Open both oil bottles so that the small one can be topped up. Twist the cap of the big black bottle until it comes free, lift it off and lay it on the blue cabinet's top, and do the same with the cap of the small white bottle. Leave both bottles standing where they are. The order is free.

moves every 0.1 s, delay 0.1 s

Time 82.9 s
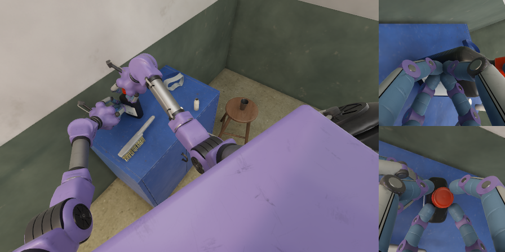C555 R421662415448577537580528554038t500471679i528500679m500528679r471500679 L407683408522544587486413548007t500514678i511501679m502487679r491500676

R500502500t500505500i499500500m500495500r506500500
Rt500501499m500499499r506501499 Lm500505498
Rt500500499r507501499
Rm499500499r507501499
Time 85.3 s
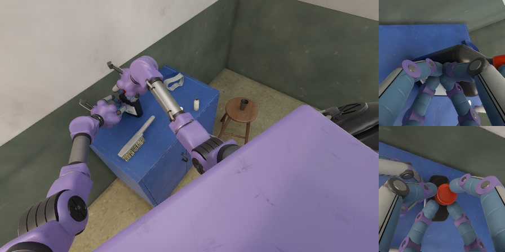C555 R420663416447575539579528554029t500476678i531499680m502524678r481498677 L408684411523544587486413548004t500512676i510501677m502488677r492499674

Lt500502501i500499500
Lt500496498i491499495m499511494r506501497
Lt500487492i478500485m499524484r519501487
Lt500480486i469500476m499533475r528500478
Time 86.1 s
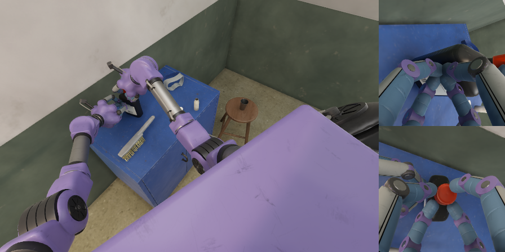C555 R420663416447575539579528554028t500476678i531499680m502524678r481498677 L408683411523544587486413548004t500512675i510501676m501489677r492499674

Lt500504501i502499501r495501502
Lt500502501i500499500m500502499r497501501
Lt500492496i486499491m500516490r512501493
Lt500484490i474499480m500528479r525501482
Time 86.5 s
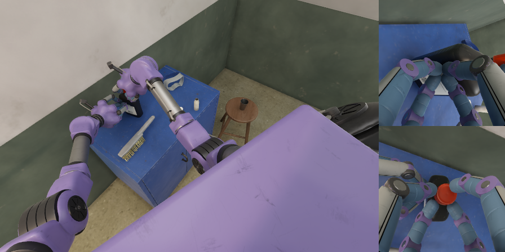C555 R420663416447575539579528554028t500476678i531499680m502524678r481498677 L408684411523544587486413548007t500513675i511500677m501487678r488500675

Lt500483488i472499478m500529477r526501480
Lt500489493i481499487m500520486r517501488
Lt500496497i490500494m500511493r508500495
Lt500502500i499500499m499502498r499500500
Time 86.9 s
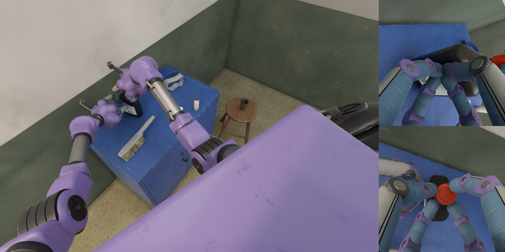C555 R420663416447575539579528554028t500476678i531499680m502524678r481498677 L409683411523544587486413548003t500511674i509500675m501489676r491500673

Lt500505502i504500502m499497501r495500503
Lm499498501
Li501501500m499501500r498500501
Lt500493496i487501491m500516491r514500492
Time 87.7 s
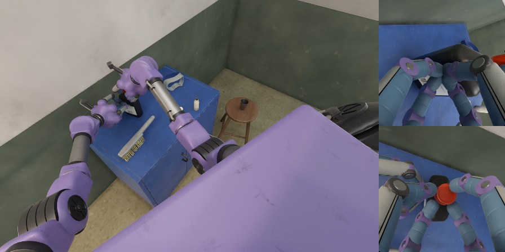C555 R420663416447575539579528554028t500476678i531499680m502524678r481498677 L409683411523544587486413547001t500512673i510502674m501491675r491501674

Lt500502501i499501500m500502499r501500500
Lt500505503i504501503m501497502r496500503
Lr497500502
R500509499 L499500499t500502501i499501499m501502499r501500499
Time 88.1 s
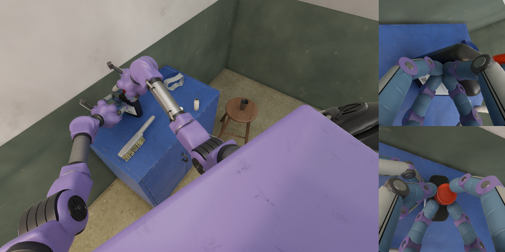C555 R420663416447575539579528554028t500476678i531499680m502524678r481498677 L408683411523544587486413548007t500514675i513502677m501488677r488501676

R500506498 L497500497t500493496i485501490m500516490r515501490
R500504498 L497500496t500484489i473501480m500528479r526501480
R500502499 L498501496t500483488i474500480m500527479r525500480
Lt500490493i483499488m499517487r516500488
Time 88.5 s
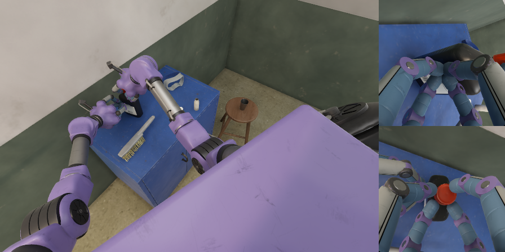C555 R420662415447576538579528554029t500476678i530499680m501524678r481499677 L408683409523544587486413548002t500513674i510503674m502492674r492502673

R500502499 Lt500496498i492499495m499509495r507501495
Lt500501501i500499501m499500500r499501501
Rm499494497r505501498 Lt500504503i504498503m499496503r495501503
Lt500503502m499497502
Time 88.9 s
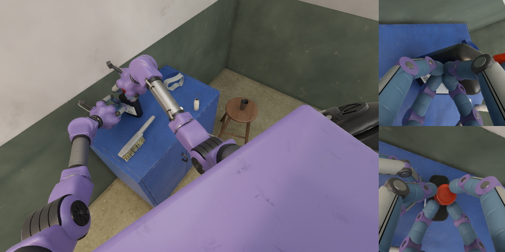C555 R420662415448576538580528554029t500476678i530499680m501524678r481499677 L408683409523544587486413548006t500515675i511503675m501490675r489502675

Lt500501501
Lt500491496i489499493m499511493r511500494
Lt500481490i475499483m500525483r524499484
Lt500478486i469499477m500530477r530500478
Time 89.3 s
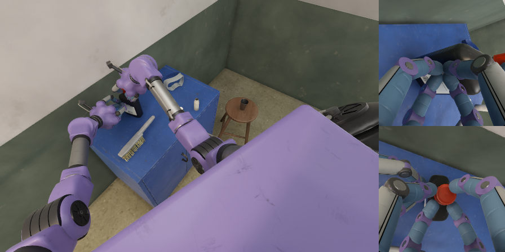C555 R420662415448576538580528554029t500476678i530499680m501524678r481499677 L408683409523544587486413548004t500514675i511502675m500490675r489502675

Lt500486492i479500486m500521486r520500486
Lt500493496i488500493m500512493r512500493
Lt500499500i497500499m500503499r503499499
Lt500503501i503501502m500498501r497499502
Lm500498501
Ri489500496m500494497
R500501500t500502499i495500498m500497499r502500499
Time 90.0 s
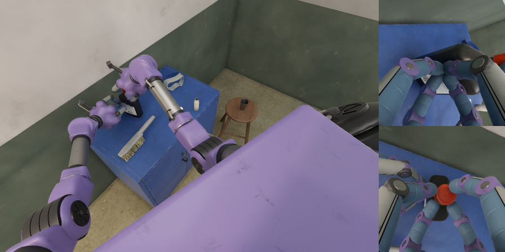C555 R420662415448576538580528554029t500476678i530499680m501524678r481499677 L408683409523544587486413548008t500516677i512502677m500488677r487502677

R500498500t500499500i501500500m500501500r499500500 Lt500490494i487500491m500514491r513499491
R499497501497500497500t500498500i502500500m500502500r497500500 Lt500482488i475501481m500526481r525499481
R497496502494500493500t500496500i504500500m500504500r496500500 Lt500480486i472501478m500529477r528499478
R495497505493500490500t500492500i506500499m499507500r489500501 Lt500487492i481500487m500520486r519499487
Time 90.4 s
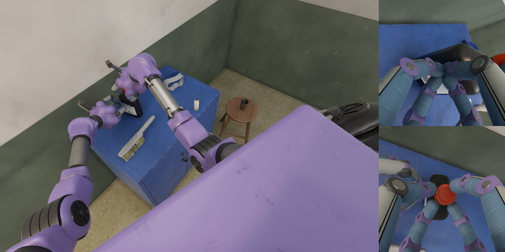C555 R420661415451580535581526553033t500474679i532499680m501526678r479499677 L408683409523544587486413548001t500512674i509502674m500492674r491502674

R495499506493500489500t500494500i504501499m499507500r489501501 Lt500494496i490500494m500511493r510500494
R496500505495500492500t500496500i500501499r491501501 Lt500500499i498500500m500502499r502500500
R498500503497500496500m499502501 Lt500504502i504499503m501496502r496500503
Ri498500500 Lr496500502
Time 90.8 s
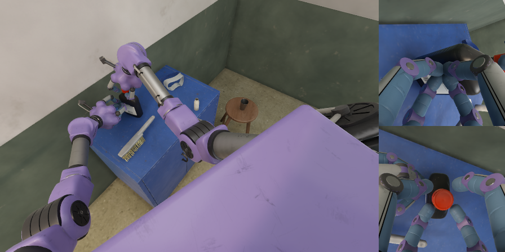C555 R419662417461588528583521551046t500467679i535500679m500533678r468499678 L408683409523544587486413548007t500515675i511502676m500489676r489502676

R500500500
Ri499500500 Lt500494498i494500496m500507496r507500496
Lt500484492i480500487m500521487r521499487
Lt500478486i470500477m500530477r531500477
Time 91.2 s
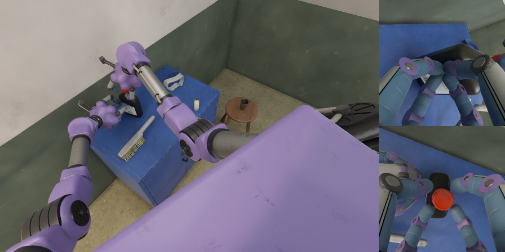C555 R419662417461588528583521551046t500467679i533500679m500533679r468499679 L408683409523544587486413548003t500513675i510502675m500490675r490502675

Lt500486491i479499486m500521486r521500486
Lt500493496i488500493m500512493r512500493
Lt500499500i497500499m500503499r503499499
Lt500503502i503501502m499497502r497499502
Lt500502501
hold
Lt500496497i495501496m499505496r505499496
Lt500487491i482501487m499518487r518499487
Lt500480485i472501477m499529477r529499477
Lt500486490i480501485m499521485r521499485
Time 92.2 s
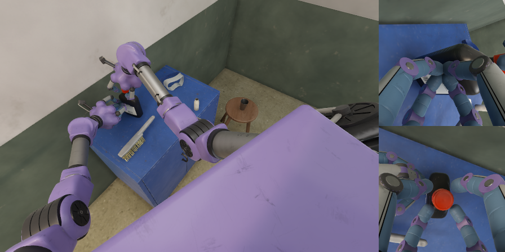C555 R419662417461588528583521551046t500467679i533500679m500533679r468499679 L408683409523544587486413548002t500512674i509502674m500491674r491501674

Lt500493496i489500493m499511493r511500493
Lt500499500i498500499m500503499r502500499
Lt500504502i504500503m500496503r496500503
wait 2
Rt500504500i494500500m500495500r504501500 Lt500495498i494499497m500506497r506500497
R500501501 Lt500485493i480499488m500520488r520500488
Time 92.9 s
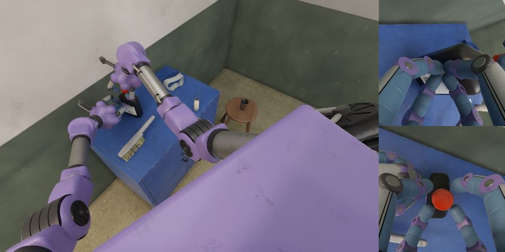C555 R419662417461588528583521551046t500467679i533500679m500533679r468499679 L408683409523544587486413548009t500516676i513502677m500487677r487501676

Rt500505500i494500500m500494500r504500500 Lt500478487i470499478m500531477r530500478
R500501501t500505500i494500499m500494499r505500500 Lt500485491i478500485m500522484r522499485
Rt500504500i497500500m500494500r505500500 Lt500492495i487500492m499514491r513499492
Rt500505500i499500499m500499499 Lt500499499i496501498m500505497r504499498
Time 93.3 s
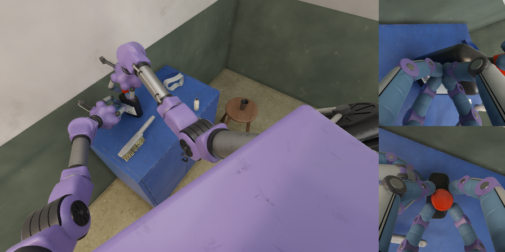C555 R419662417461588528583521551034t500474679i528500680m500527679r471500679 L408683409523544587486413548002t500512675i509501675m500490675r491501675

Rt500504498i491500496m500492496r508500496 Lt500503501i503500502m500498501r497499502
R500502500t500515492i475500487m500477487r523500488 Lr497500501
Rt500524485i462500476m500463477r536500477
Rt500527483i458500471m499460473r539501474
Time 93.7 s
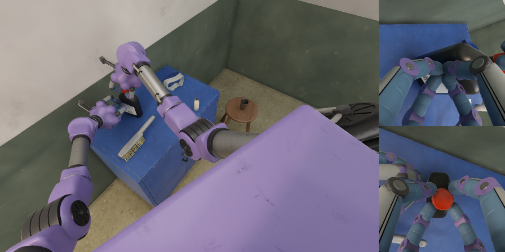C555 R419662417461588528583521551030t500476678i527500679m501525678r474499678 L408683409523544587486413548008t500515677i512501677m500488677r488501677

R499501500t500526483m498462474r537502475 Lt500492495i488500492m500513492r512499492
R499501500 Lt500482489i476500482m500524482r525499483
Lt500481488i474500480m500526480r527499481
R500502500 Lt500489493i483500488m501517488r517500489
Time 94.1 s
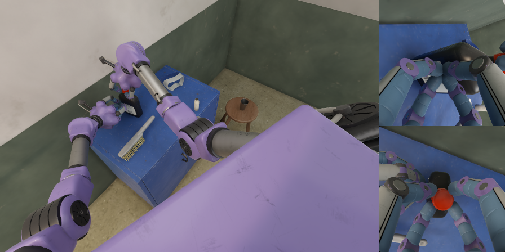C555 R419662417462588527584521551028t500476678i526501679m502524678r475499678 L408683409523544587486413548003t500512675i510501675m500490675r490501674

Lt500495497i492500495m501508495r508500495
Lt500501501i501501501m500499501r499501501
Lt500503502i503501502m500497502r497500502
Lt500502501
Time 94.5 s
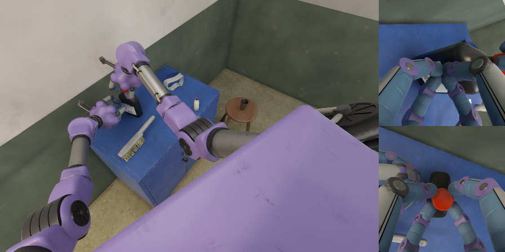C555 R419662417462588527584521551028t500476678i526501679m502524678r475499678 L408683409523544587486413548006t500514676i512501676m501489676r489501676

Ri459498471m497463474r537503475
Lt500495497i493501496m500508496r507500496
Lt500485491i479500486m500522486r521500487
Lt500478486i470500477m499531477r531500478
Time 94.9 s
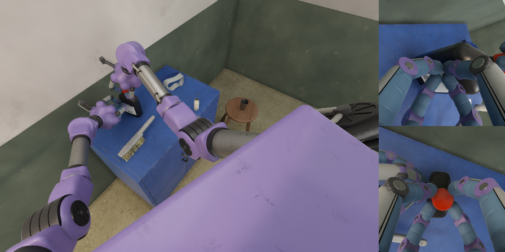C555 R419662417462588527584521551028t500476678i526500679m502524678r475499678 L408683409523544587486413548005t500514676i511502676m501489676r490501675

Lt500484490i477500484m499524483r523500484
Lt500490494i486500491m500515490r514500491
Lt500497498i494499497m500506497r505501497
Rt501526484m496463475r537504476 Lt500503501i503499502m500498502r497501502
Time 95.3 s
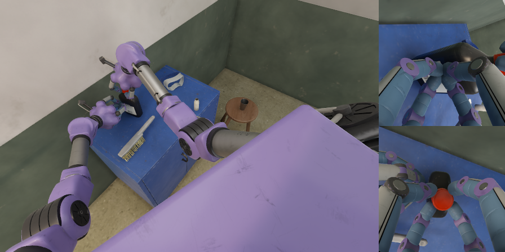C555 R419662417462588527584521551028t500476678i526500679m502524678r475499678 L408683409523544587486413548002t500512676i510502675m501491675r491501675

Lm500498501
R500506500 L501500501
R500511500 L502500503
R501517499501499501500 L502500505t500491495i488499492m500513492r512500492
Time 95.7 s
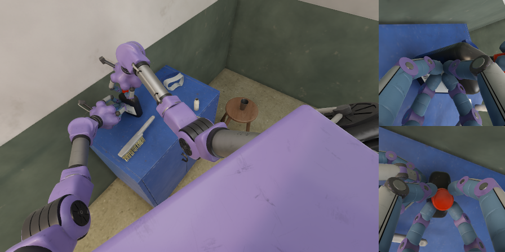C555 R419662417461588527584521551028t500476678i527500679m502524678r475499678 L408683409523544587486413548009t500516677i513502677m501488677r489501677

R501521498501497501500t501526483i458497471m495463475r536505476 L502501507t500482489i476499482m500525482r524501482
R502521498501491501500i458500472m498462474r537501475 L503501508t500481487i474499480m500527479r526501480
R502521497501485500500 L504501508t500489493i484500489m500517488r516501489
R501520497500480500500 L504501508t500497498i493500496m500508495r507501496
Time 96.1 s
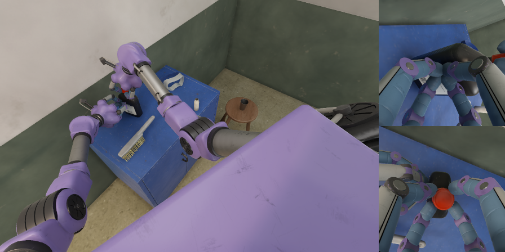C555 R418663418459588525579521557028t500476678i528501679m503523677r476497677 L408683412523544587486413547001t500511674i510501674m501490675r492500674

R500520496500477500500 L504501507t500504502i502500501m499500500r498501501
R500520496500475501500 Lt500497498i491500494m499511493r509501494
R500520494499475501500m501464476 L505500505t500489492i479501484m499524482r521501484
R500520494499483500500 Lt500484490i472501479m499530477r527501479
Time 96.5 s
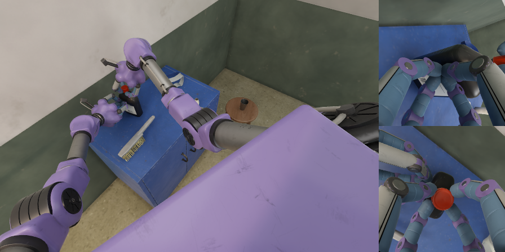C555 R418663419453587512559520578027t500475678i525505678m496521675r477490676 L408684413523544587486413547003t500510673i511500674m501488676r491499674

R500520494499492500500i462494474m505466479r535511477 Lt500484491i472501481m499530479r527501481
Li472500481m499530479r527501481
Lt500484492i471501481m499531479r528501481
Lt500483491i470501480m499532478
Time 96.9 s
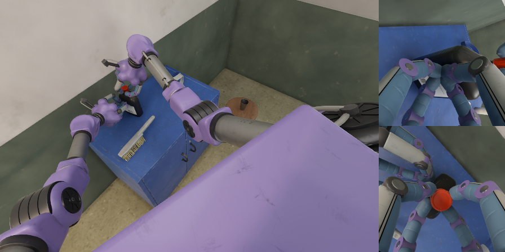C555 R419663419452587508551520584027t500474678i523507677m493520674r477487676 L408683413523544587486413547000t500509673i509499674m501489676r492498674

Li470501479m499533477r529502479
R500519493498494500500 Lt500484490i471501480m500531478r528502480
R500519494498483500500 Lt500490494i479500486m499524484r520501487
R499519495498474500500 Lt500496498i487500493m499515491r512501493
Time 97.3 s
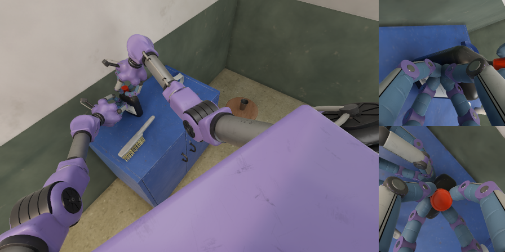C555 R419663419452587507549520585026t500474678i522507677m492520673r478487675 L408683413523544587486413547000t500508674i509499676m501489677r491498676

R500519495498473500500 Lt500502501i496499499m498506497r503500499
R500519493497475500500i466491477m511469482 Lt500501500i494500497m499509495r505501497
R500519491497483500500 Lt500491495i480500487m499523486r518501488
Lt500483489i468501476m499535474r530502477
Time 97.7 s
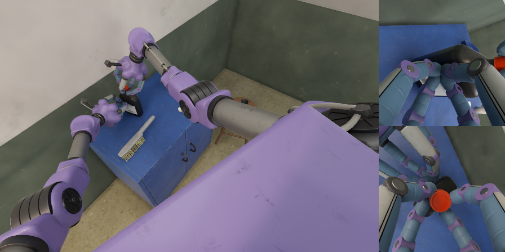C555 R418663420453588491517519597025t500475678i518511674m487519672r478483675 L409684413523544587486413548003t500509674i510498677m501487678r491497676

R501519488 Lt500482489i468501476m499536474r530502477
Lr530502478
hold
R501517488 Li468502476r530503478
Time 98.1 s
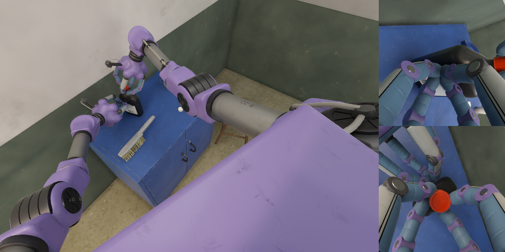C555 R418663420453588491515518597025t500475678i518511674m486519671r478483675 L409684413523544587486413548000t500507674i509498677m501488678r492497676

R502515486495495499500 Lt500483490m499536474
R502512484494494499500
R502509484494494500500 Li467502476r531503478
R502508485494495500500 Lt500483489m499537473r531504477
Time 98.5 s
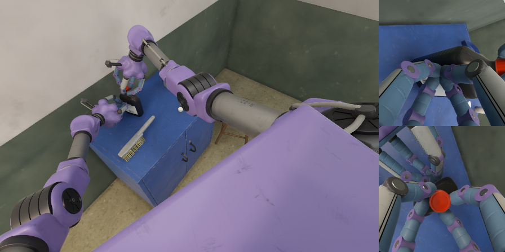C555 R419663419455588489513519597025t500474678i517512674m486519671r477483676 L409684412523544587486413548000t500506674i510498677m501487679r492496676

R501508487i471488480m515469483r535517476
hold
hold
hold
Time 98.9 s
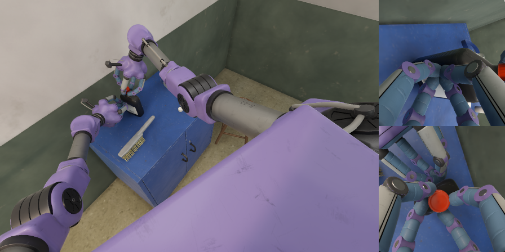C555 R420662418456589488512519597025t500474679i516512673m484519671r477483676 L409684412523544587486413548000t500506674i510498677m501487679r492496676

R498509492495499502500 L501497502
R498508495495501502500 L500497500
R498507497496504502500 L499497498
R498505500497506502500 L498497497
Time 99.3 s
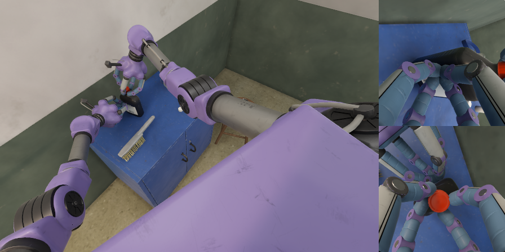C555 R419663418455588489515520597025t500474679i516511674m485519671r477483676 L409684411523544587486413548000t500506675i510498678m501487679r492496676

R498504500497507502500 L498497496
R499503501498506501500i469489477m513469481r534516477 L498497497
R499503500499504501500
hold
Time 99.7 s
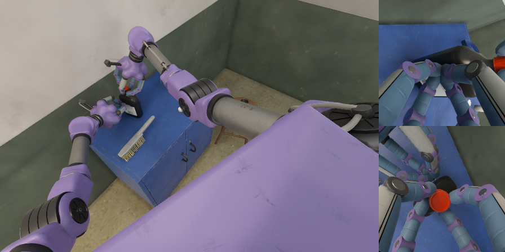C555 R419663419453588492524521595025t500474679i518511675m487519672r478483676 L408683410523544587486413548000t500508676i510499678m501488679r491498677

R500503499
Rt500528483i468490476m512469481r534516478
R500500500500500500500
Lr531502476
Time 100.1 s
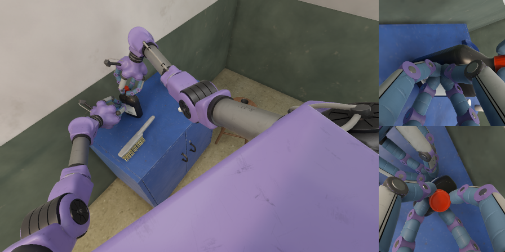C555 R419663419453588493525521595025t500474679i518511675m487519673r478483676 L408683410523544587486413548000t500508676i510499678m501488679r491498677

Lt500482487i468500475m498535473
Rt500527483i468491476m511468480 Lr530501477
Lt500483487m498534473
Rr533515478 Lt500484488i470499477m499533475r528500478
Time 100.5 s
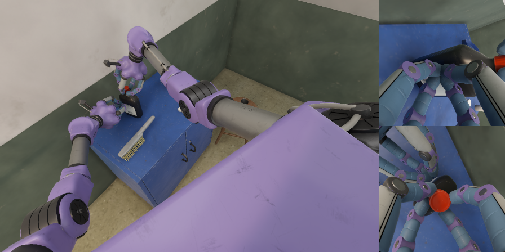C555 R419663419454588493525520595025t500474679i518511675m487519673r477484676 L408683410523544587486413548000t500508676i510499678m501488679r491497677

Lt500490492i478499484m499525482r520500485
Lt500496496i487498491m500516489r512500492
Lt500502500i496498497m500507495r502501498
Lt500504501i500498500m500503498r498501500
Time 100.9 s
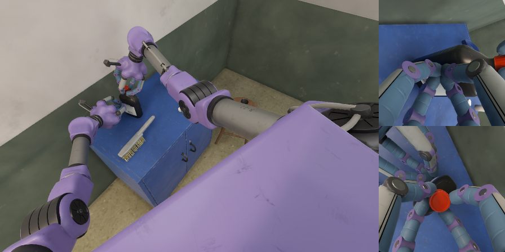C555 R419663419454588493525520595025t500474679i518511675m487518673r477483676 L408683410523544587486413548002t500509675i510499677m501488679r491498677

Rt501527483i467491475m511468479r533515479 Lt500504501i500498500m499503498
Lt500502501
hold
Lt500491496i487498491m500516490r513499492
Lt500482489i475498481m500528480r525499482
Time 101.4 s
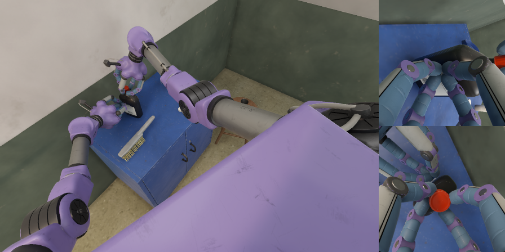C555 R419663419454588493525520595025t500474679i518511675m487518673r477483676 L408683410523544587486413548007t500513676i512499678m500487679r488499677

Rt501527484i467492475m510468479r532515480 Lt500479486i470499476m500533474r530499477
Lt500487492i479499485m500524483r521500486
Lt500494496i488499492m500515490r512500492
Lt500500499i497500498m499506496r503501498
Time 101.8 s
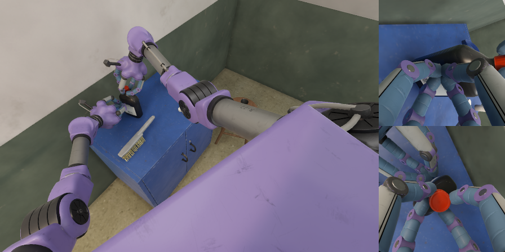C555 R419663419454588493525520595025t500474679i517511675m486518673r477483676 L408683410523544587486413548001t500510675i509499676m500489677r491499675

Rt501522487i473495480m505473483r528509484 Lt500504501i503500501m499500499r497501501
R500498499t500509496i489497494m503489495r511505496 Lm499500500
R501495498t500499500i501500500m500501500r499500500
R501494498t500497500i504499501m502503501r498501500 Lt500497499i496500498m499506497r504500498
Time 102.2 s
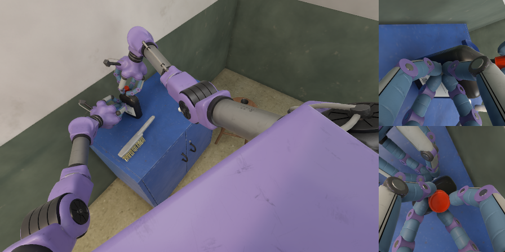C555 R419662419454588493525520595025t500474679i517512674m484518672r476482677 L408683410523544587486413548008t500514676i512499677m499487678r487500677

R501495499499501501500t500495500i506499501m503505501r497501499 Lt500487493i483500488m499519487r517500489
R500496499498510498500t500491499i515496502m508513503r491508500 Lt500480487i472499478m499530477r528500479
R500499499496521495500t500492499i515492503m512515504r489509501 Lt500485491i478499484m499524483r523500484
R498500498495531492500t500496500i511491503m511510504r491509502 Lt500492495i487500492m500514491r514500492
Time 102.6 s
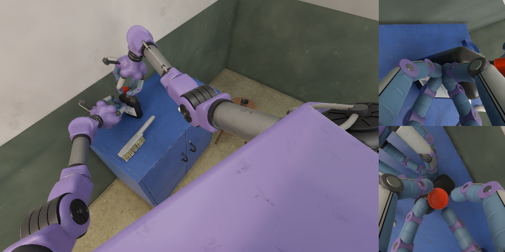C555 R419661418455589496534522591042t500466679i527509676m489527675r470487677 L408683410523544587486413548001t500510675i509499675m499490675r490500675

R498501498494537490500i505493502m507505503r496510502 Lt500498499i496500498m500506497r505500498
R498500498493540489500r500508501 Lt500504501i504501502m500498501r497501501
R498500499493542489500t500501500m502501501 Lt500503501m501498501r497501501
R497500499494542489500i501499500r501502500
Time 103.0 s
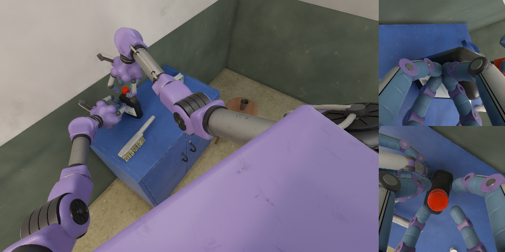C555 R419661418471595509584520551052t500464679i535501679m499536679r464499679 L408683410523544587486413548007t500513676i513500677m499487677r487501676

R497500499494540489500
R497500500494535490500r500501500 Lt500490495i486500492m500515491r515500492
R498500500495529492500 Lt500481489i473500482m500528481r527500482
R499499500498519495500 Lt500482489i473500481m500527481r527500481
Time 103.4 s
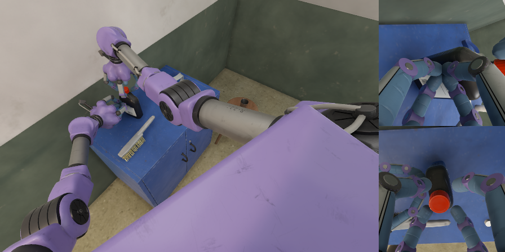C555 R418661418491599510600509501052t500464679i535500679m500536679r464500679 L408683410523544587486413548001t500511675i510500675m500490675r490501675

Lt500489494i483500489m500518489r517500489
Lt500496497i492501495m501509495r508500495
Lt500502501i500501501m501500501r500499501
Lt500503501i502501501m501498501r498499501
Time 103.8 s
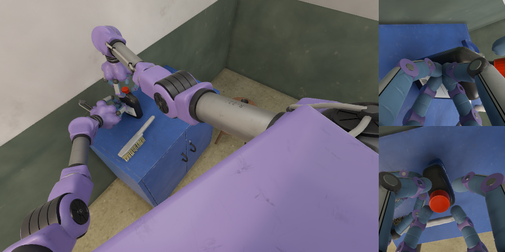C555 R419661418493599511600508494052t500464679i535500679m500536679r464500679 L408683410523544587486413548002t500511676i511500676m500490676r489501676

R500500500499500500500
hold
R500500500500500500500 Lt500494497i491501495m501509494r509499495
Lt500485491i478501486m501522485r521499486
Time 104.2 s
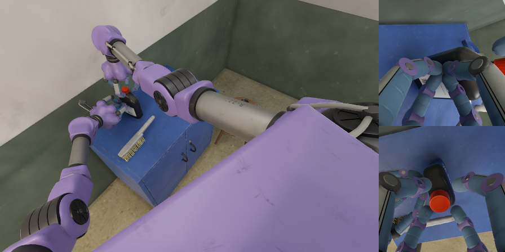C555 R419661418493599510600507494052t500464679i535500679m500536679r464500679 L408683410523544587486413548007t500514677i513501677m500487677r487500677

Lt500479486i470501477m501530476r530499477
Lt500486491i479500485m500521485r520499486
Lt500493495i488500492m500512492r511500493
Lt500500499i497500498m499503498r502500499
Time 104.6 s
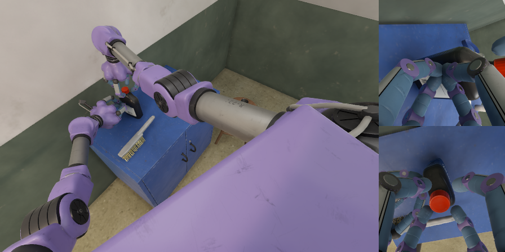C555 R419661418493599510600507494052t500464679i535500679m500536679r464500679 L408683410523544587486413548002t500511675i510501676m501490675r490500675

Lt500504501i503500502m499497502r496501502
hold
hold
Lt500499500i499500499m500503499r502500499
Lt500489495i484500490m500517490r517500491
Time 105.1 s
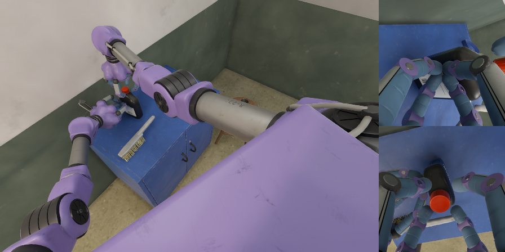C555 R419661418493599510600507494052t500464679i535500679m500536679r464500679 L408683410523544587486413548008t500514676i513501677m500487677r487501677

Lt500480489i472499480m500529480r529500481
Lt500481488i472499480m500528480r528500481
Lt500488493i482500488m500519488r518499488
Lt500495496i490500494m500510494r509499494
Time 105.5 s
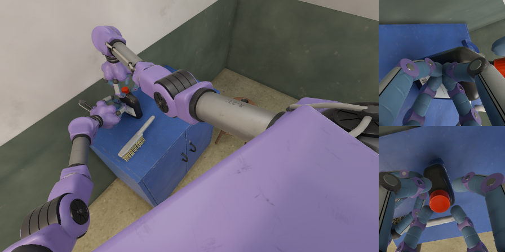C555 R419661418493599510600507494052t500464679i535500679m500536679r464500679 L408683410523544587486413548000t500511676i510501675m500491675r491501676

Lt500501500i499501500m501501500r501500500
Lt500503501i502501501m501499501r498500501
hold
hold
